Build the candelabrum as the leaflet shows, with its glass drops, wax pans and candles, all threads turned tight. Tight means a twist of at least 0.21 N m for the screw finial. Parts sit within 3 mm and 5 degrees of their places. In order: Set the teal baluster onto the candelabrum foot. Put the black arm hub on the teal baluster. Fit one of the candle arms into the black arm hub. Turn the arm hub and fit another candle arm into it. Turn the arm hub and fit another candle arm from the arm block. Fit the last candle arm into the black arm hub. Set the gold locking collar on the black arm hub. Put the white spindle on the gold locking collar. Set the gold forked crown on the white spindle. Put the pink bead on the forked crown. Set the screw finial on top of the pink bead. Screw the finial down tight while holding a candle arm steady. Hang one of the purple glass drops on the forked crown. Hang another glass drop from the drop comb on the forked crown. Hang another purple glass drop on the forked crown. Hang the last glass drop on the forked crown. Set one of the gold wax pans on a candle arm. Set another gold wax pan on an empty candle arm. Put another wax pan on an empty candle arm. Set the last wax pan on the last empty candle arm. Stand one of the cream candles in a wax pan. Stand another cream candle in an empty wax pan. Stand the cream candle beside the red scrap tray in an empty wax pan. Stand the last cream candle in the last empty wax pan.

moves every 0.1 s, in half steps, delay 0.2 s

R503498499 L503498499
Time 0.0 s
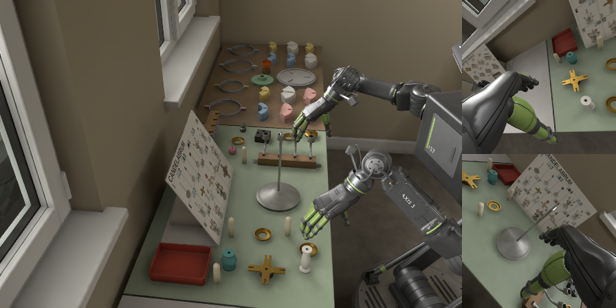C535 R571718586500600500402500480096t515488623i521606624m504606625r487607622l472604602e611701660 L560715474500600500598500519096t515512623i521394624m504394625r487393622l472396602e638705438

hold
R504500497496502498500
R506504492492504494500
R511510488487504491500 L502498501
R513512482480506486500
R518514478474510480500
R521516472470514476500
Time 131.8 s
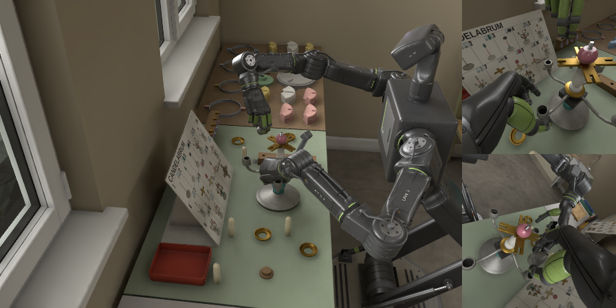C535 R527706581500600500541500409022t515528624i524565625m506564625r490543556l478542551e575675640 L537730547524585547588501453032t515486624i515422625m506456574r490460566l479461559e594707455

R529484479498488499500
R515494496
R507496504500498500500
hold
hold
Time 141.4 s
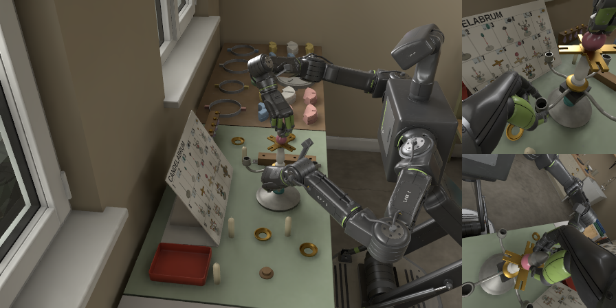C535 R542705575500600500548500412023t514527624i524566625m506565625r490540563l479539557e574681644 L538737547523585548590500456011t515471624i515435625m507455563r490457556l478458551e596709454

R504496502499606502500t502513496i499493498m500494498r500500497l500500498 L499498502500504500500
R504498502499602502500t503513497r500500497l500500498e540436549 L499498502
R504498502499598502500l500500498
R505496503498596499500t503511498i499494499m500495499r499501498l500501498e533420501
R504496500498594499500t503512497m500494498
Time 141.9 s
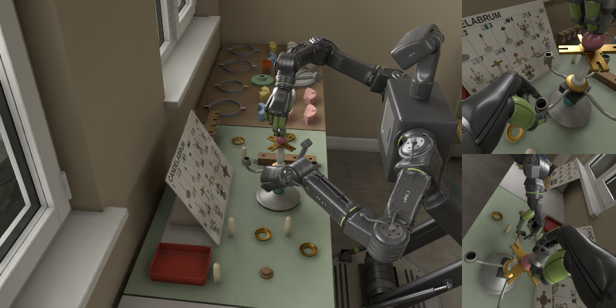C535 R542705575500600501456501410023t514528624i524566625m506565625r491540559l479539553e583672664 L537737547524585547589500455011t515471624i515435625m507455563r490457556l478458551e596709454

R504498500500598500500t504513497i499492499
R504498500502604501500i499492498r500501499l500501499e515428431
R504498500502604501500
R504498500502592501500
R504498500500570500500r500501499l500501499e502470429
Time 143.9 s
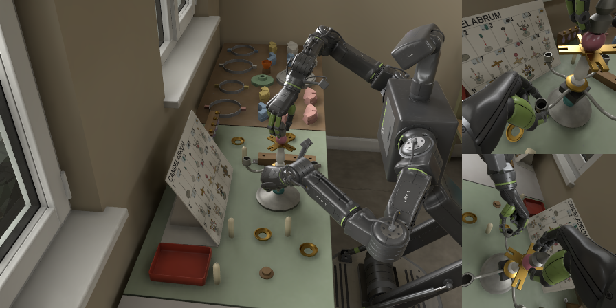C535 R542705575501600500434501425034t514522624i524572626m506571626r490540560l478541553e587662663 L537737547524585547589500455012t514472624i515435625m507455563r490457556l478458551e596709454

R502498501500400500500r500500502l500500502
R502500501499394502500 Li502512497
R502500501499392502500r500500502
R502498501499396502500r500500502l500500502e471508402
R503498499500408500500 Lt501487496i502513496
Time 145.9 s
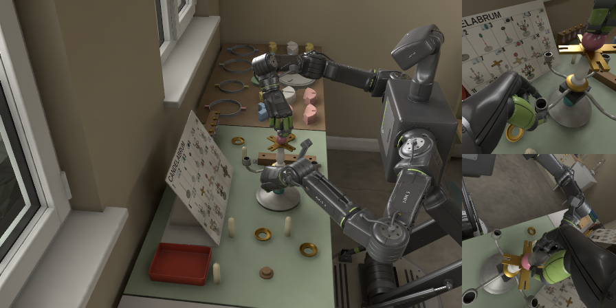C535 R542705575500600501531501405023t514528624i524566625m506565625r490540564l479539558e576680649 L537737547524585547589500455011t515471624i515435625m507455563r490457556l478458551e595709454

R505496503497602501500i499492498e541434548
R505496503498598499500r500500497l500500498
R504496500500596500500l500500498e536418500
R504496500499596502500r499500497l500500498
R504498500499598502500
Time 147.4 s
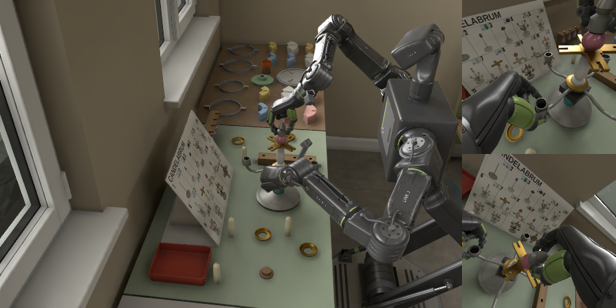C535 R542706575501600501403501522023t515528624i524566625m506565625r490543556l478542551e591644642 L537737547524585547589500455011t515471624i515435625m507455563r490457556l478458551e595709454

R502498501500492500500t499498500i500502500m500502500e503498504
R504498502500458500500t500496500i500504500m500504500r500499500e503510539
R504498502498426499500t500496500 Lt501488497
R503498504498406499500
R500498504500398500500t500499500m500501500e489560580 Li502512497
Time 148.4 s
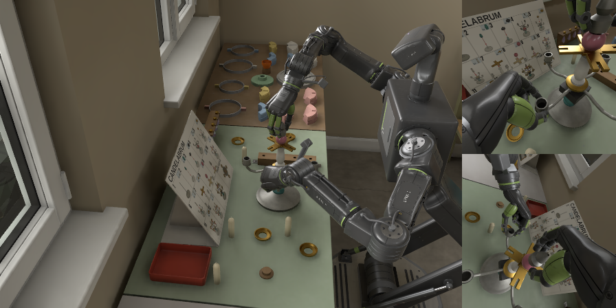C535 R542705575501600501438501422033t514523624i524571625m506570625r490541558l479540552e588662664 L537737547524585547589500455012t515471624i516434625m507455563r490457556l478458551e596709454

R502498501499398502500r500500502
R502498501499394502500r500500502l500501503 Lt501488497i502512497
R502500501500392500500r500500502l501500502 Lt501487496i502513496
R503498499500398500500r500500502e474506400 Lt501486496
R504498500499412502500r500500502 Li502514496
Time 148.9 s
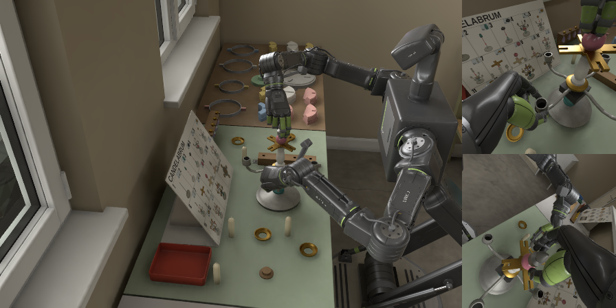C535 R542705575500600500517500401034t515522624i524571625m507571625r490540563l478539558e578679655 L537737547524585547589500455012t515471624i515434625m507455563r490457556l478458551e596709454

R504498502501442503500r500500502
R503498504502474501500
hold
hold
hold
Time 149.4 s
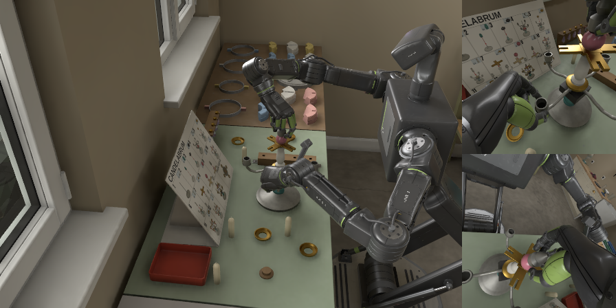C535 R542705574500600499573499432034t515522624i524572625m507571625r490540566l479539559e574679636 L537737547524585547589500455011t515471624i515435625m507455563r490457556l478458551e595709454

Rt500501500i500499500m500499500
R502500501500504500500t500504500i500495500m500495500
R502500501500506500500
R502498501500506500500t500504500i500495500m500495500
R504498502500510500500t500504500i500494500m500495500
R504498502499530502500t500499500i500499500m500495500
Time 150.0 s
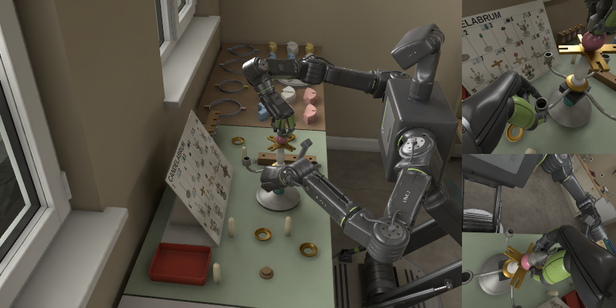C535 R542705574500600500572500430027t515525624i524567626m507567625r490540566l479539559e574680636 L537737547524585547589500455011t515471624i515435625m507455563r490457556l478458551e596709454

R503498504501554503500t500501500i499498500m500499500e508500560
R502498505500580500500t501507499i499496499m500498499r500500499
R502498505500600500500t502513497i499493498m499496498r500500497l500500498e530482596
R503498504500608500500t502515496i499492497m499493497l501500497
R504498502497606501500r500500497
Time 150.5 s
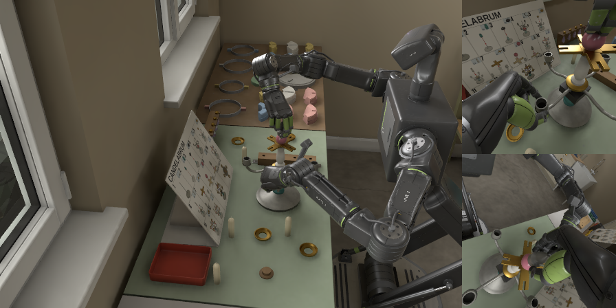C535 R542705574500600501531501405024t514526624i524566626m507565626r490540566l479539559e576680649 L537737547524585547589500455011t515471624i515435625m507455563r490457556l478458551e595709454

R504496502497600501500t503513497r500500497l501501497e542434546
R504496502499594502500r500500497
R504496502500592500500r500500497l500500498
R504496500498592499500r500500497l500500498e530424480
R504496500500594500500
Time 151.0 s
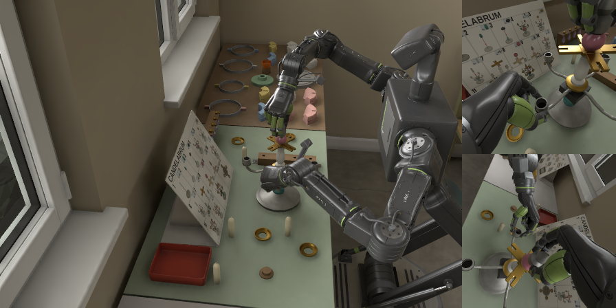C535 R542706575501600501449501414023t514527624i524565625m506565625r490540561l479540555e586665664 L537737547524585547589500455011t515471624i515435625m507455563r490457556l478458551e596709454

R506496501500600500500
R504496500501604503500r499501498l500501498e516432416
R504496500501594503500
R504496500502576501500
R504496500500544500500r500501499l500501499
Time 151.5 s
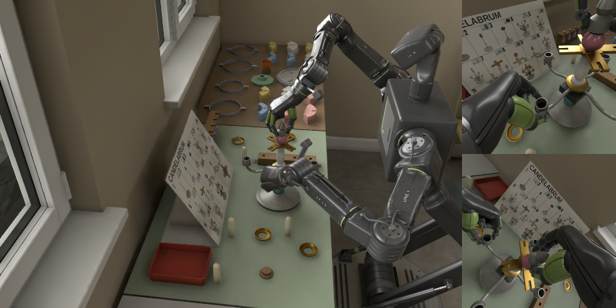C535 R542706575502600500401502487023t514528624i524565625m506565625r490540558l479540553e592646651 L537737547524585547589500455011t515471624i515435625m507455563r490457556l478458551e596709454

hold
hold
Rt504513497r500502499
Rt503509498i499494499m500495498r500501500
R503496499500504500500t501503500i500498500m500498500
R503496499500498500500t500499500i500501500m500501500r500499500
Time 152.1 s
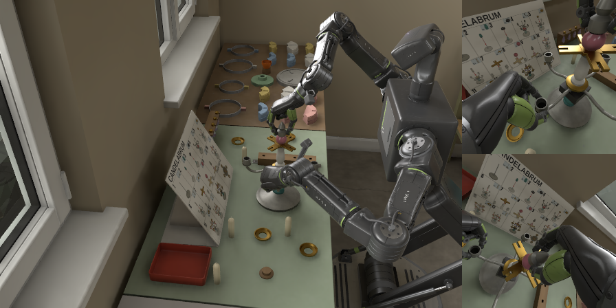C535 R542706575501600500403501522023t514528624i524566625m506565625r490542556l478541551e593642642 L537737547524585547589500455011t515471624i515435625m507455563r490457556l478458551e595709454

R503496499500466500500t500497500i500503500m500503500r500499500e502506528
R502498501500432500500t500495500i500505500m500504500
R503498504500408500500i500504500
R502500505500398500500t500498500e484562584
R500498504500400500500t501499500m500502500r500499504l500499503
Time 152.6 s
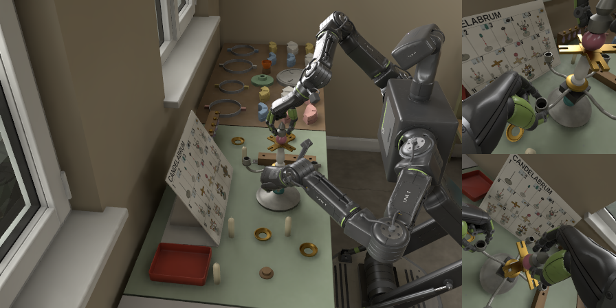C535 R542706575501600500400501506028t514525624i524568626m506568626r490542556l478541551e593645648 L537737547524585547589500455011t515471624i515434625m507455563r490457556l478458551e595709454

R501498503500404500500t501500500m500502499r500499503
R500498500500406500500t501500500r500499507l501498506
R499498502500406500500i499500500l500500504
R501500503500404500500l500500503
R502500501499400502500r500500502l500500502
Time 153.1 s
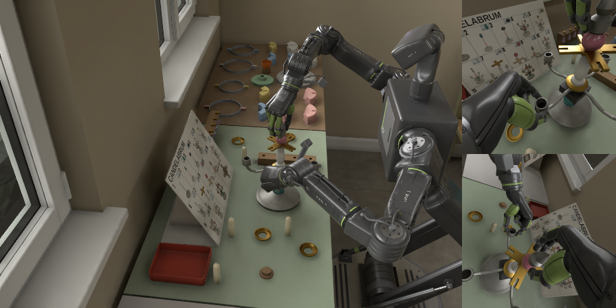C535 R542705575501600501441502420034t514522624i524571626m506571625r490540560l478540554e587663664 L537737547524585547589500455011t515471624i515434625m507455563r490457556l478458551e596709454

R502498501499394502500r500500502
R502498501500392500500
R503500499500396500500l500500501e473510403
R504500500500408500500
R504496502499430502500
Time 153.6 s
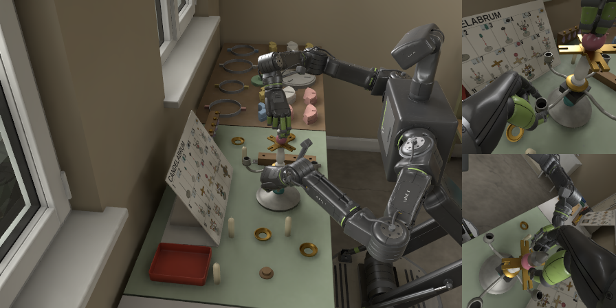C535 R542705575500600500531500405034t514522624i523571626m506572625r490540565l478539558e577679651 L537737547524585547589500455011t515471624i515435625m507455563r490457556l478458551e596709454

R504498502500464500500
R503498504502490501500
R503498504
hold
hold
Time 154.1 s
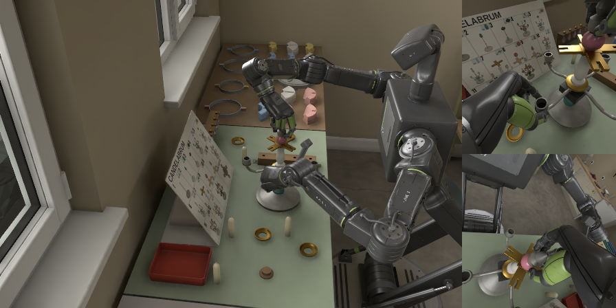C535 R542705574501600499574499432034t514522624i523571626m506572625r490540566l478540559e574679636 L537737547524585547589500455011t515471624i515434625m507455563r490457556l478458551e595709454

hold
R502498501500504500500t501505500i500494500m500496500
R503498504500506500500
R503498504500506500500t500505500i500494500m500496500
R504498502500510500500t500499500i500499500m500496500
R504498502499530502500m500496500
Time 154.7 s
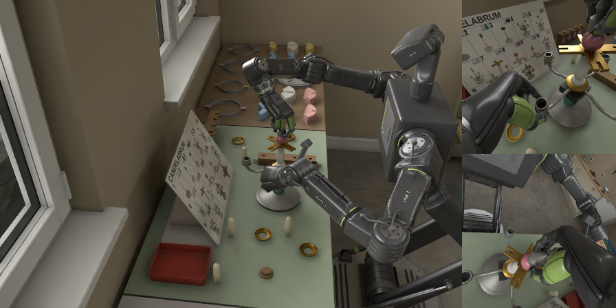C535 R542705574500600500572500431028t515525624i523567626m506569625r490540566l478540559e574679636 L537737547524585547589500455011t515471624i515434625m507455563r490457556l478458551e595709454

R503498504499554502500m500496500
R502498505500580500500m500496500e518494583
R503498504500600500500t501504499i500497499m500499499
R503498504500606500500t501509498i500494498m500497498r500500499l501500499
R503496504499604502500t501514497i499492498m500494497r500500497l501500497e539450565
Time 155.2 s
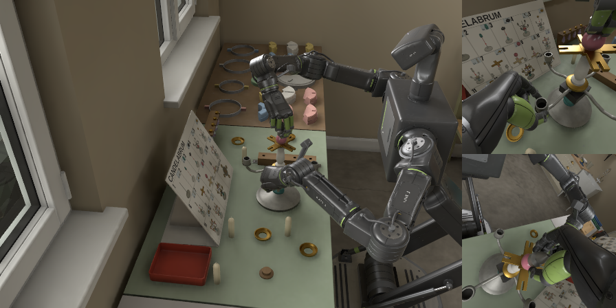C535 R542705574500600501540501408026t515524624i524567626m506565626r490540566l478540559e576679649 L537737547524585547589500455011t515471624i515435625m507455563r490457556l478458551e595709454

R503496504499600502500t502514497i499492498m500492497e545426545
R504496502497596501500r500500497
R504496502497592501500t502512497r500500497l500500498e538418497
R504496502500592500500l500501498
R504496502502594501500r500500497l500501498
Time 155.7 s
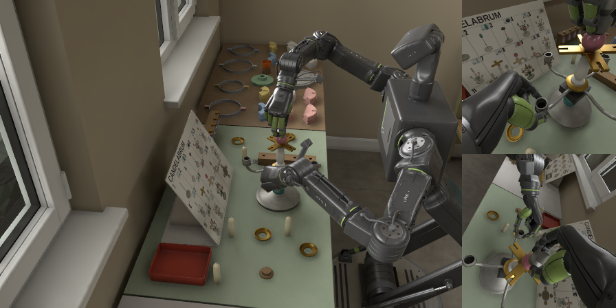C535 R542706575501600501456501410023t514527624i524565625m506565625r490540563l479540556e586665664 L537737547524585547589500455011t515471624i515434625m507455563r490457556l478458551e596709454

R504496500502598501500e524424431
R504496500502600501500t503512497r500501497l500501498
R504496502502592501500
R504496502501578503500e509466420
R504496500501546503500t504512497r499501499l500501498
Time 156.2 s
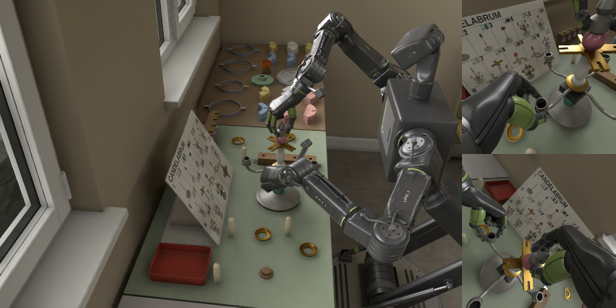C535 R542706575502600500401502486023t514527624i524565625m506565625r491540559l479541553e593645651 L537737547524585547589500455011t515471624i515435625m507455563r490457556l478458551e596709454

R504496500502518501500
hold
Ri498492498r500501499
Rt502509498i499494498m500495498
R504496500500502500500t501503499i500498499m500498499
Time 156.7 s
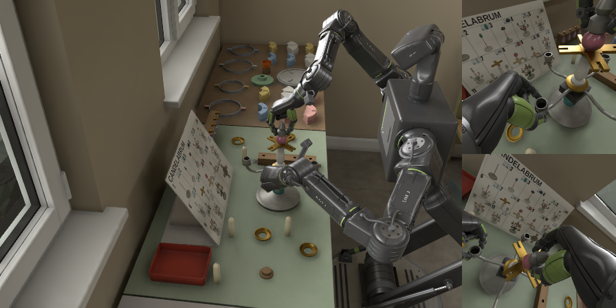C535 R542706575501600500403501523023t515527624i524565625m506565625r490542557l478542551e595640640 L537737547524585547589500455011t515471624i515435625m507455563r490457556l478458551e595709454

R504496500500498500500t500499500i500501500m500501500r500499501
R502496501500470500500t500497500i500503500m500503500
R502496501500434500500t500495500i500504500m500504500
R501498503500410500500t500496500e489540580
R500498504500402500500t500499500
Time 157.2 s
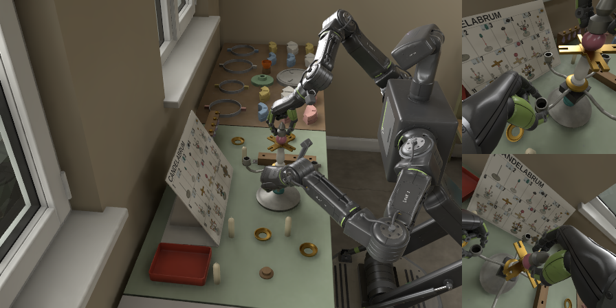C535 R542706575501600500401501515026t515526624i524567625m506568625r490541557l478542551e594641643 L537737547524585547589500455011t515471624i515434625m507455563r490457556l478458551e595709454

R501498503500402500500t500500501i500502500m500501500r500500502l500499501
R501498503500406500500i499501500m500501500r500499504l501497503
R501498503499408502500l500498504
R501498503499408502500r500499506l501498504
R501500503500408500500l500499505
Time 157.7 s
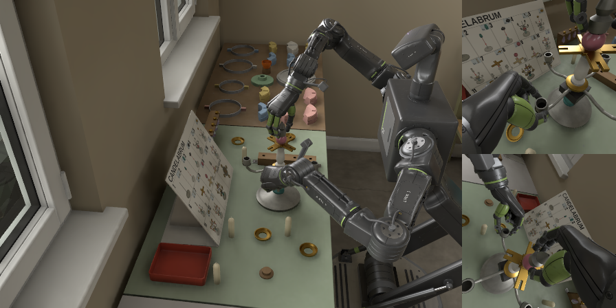C535 R542706575502600501425502434033t515523625i524571625m506571625r490541559l478541552e590657662 L537737547524585547589500455011t515471624i515435625m507455563r490457556l478458551e596709454

R502500501500402500500r500501503
R502498501499396502500r500500502
R502498501499394502500t500499499l501500502e461534422
R503498499501394503500r500500501
R503498499501404503500
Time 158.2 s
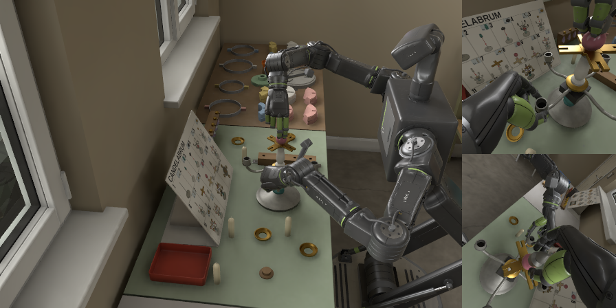C535 R542705575501600501495501400033t515523625i524571625m506571625r490540565l478539558e580676658 L537737547524585547589500455011t515471624i515435625m507455563r490457556l478458551e596709454

R502500501500422500500
R504498502500454500500
R504498502502484501500
hold
R503498504
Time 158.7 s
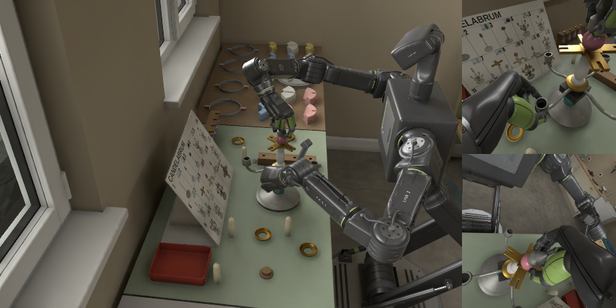C535 R542705574501600499573499431034t515522624i524571625m506571625r490540566l479539560e574679636 L537737547524585547589500455011t515471624i515434625m507455563r490457556l478458551e596709454

hold
hold
R504498502500502500500t500504500i500495500m500495500
R504498502500506500500
R503498504500508500500i500495500m500495500
R501498503500510500500t500503500i500495500m500495500e505494512
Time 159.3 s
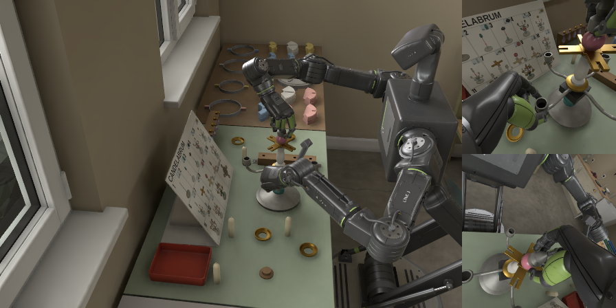C535 R542705574500600500573500432033t515523624i524570625m506570625r490540566l479539560e574679636 L537737547524585547589500455011t515471624i515434625m507455563r490457556l478458551e596709454

R502498501499530502500t501503500i500499500m500495500
R503498504499554502500t501499500i500499499m500499499
R502498505500580500500t501505499i499496499m500498499r500500499l500501499
R502498505500598500500t501511498i499494499m500496498r500500497l500500498e528484590
R503498504500606500500t501514497i499492498m500493497l501500497
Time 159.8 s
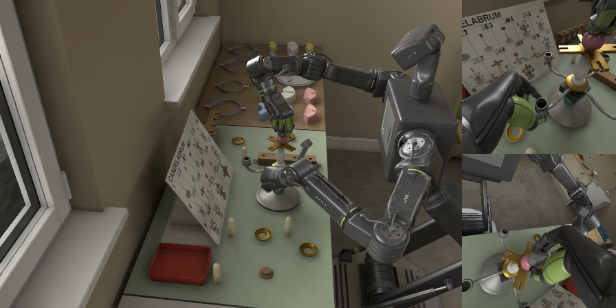C535 R542705574500600500554500416025t515525624i524566626m506565626r490540566l479539560e575678644 L537737547524585547589500455011t515471624i515434625m507455563r490457556l478458551e595709454

R504498502499606502500t502512497r500500497l501500497e541448565
R504498502499600502500t502512497i499491498m500492497r500500497e545426543
R504496502497594501500t503513497r500500497l500500497
R504496502497592501500r500500497
R504498502500592500500r500500497l500500498e537414472
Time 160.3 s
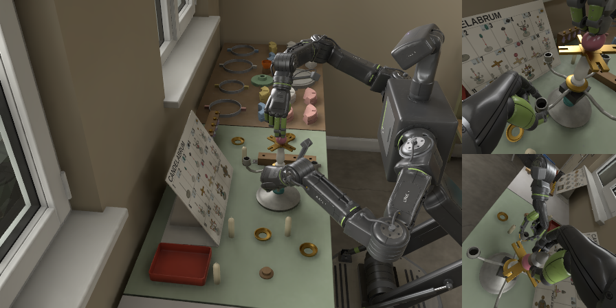C535 R542706575501600501473502404023t514527624i524565625m506565625r490540563l479539556e585667663 L537737547524585547589500455011t515471624i515435625m507455563r490457556l478458551e596709454

R504498500502594501500t504513497r500501497l500501498
R506496501502598501500
R504498500500600500500e521434414
R504498500502594501500r499501499l500501499
R504496500502578501500
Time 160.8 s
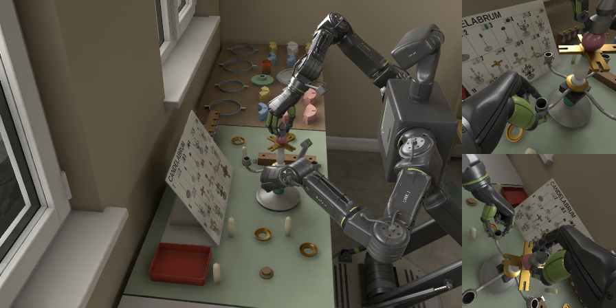C535 R542706575502600500409502458023t513527624i525565626m507565625r491540558l479540553e594646655 L537737547524585547589500455011t515471624i515434625m507455563r490457556l478458551e596709454

R504496500502546501500
Rr500501499l500501499
hold
hold
R504498500500504500500t502507499i499496499m500496499
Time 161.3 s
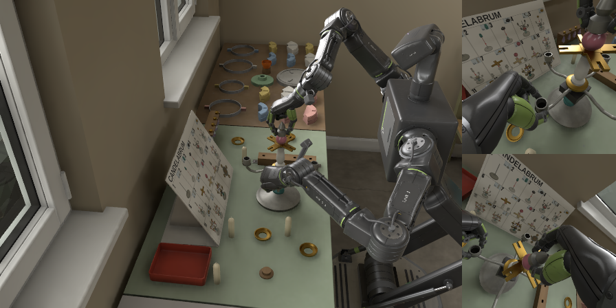C535 R542706575501600500402501522023t514527624i525565626m507565625r490542557l478541551e596639640 L537737547524585547589500455011t515471624i515435625m507455563r490457556l478458551e595709454

R504498500500500500500t499500500i500499500m500499500l500499501
R504498500500470500500t500498500i500502500m500502500
R503498499500434500500t500496500i500504500m500504500e494520560
R502498501500410500500t501495500i500507499m500506499r500499502l501500502
R501498503500402500500t501497500i499505499m500505499r500497503
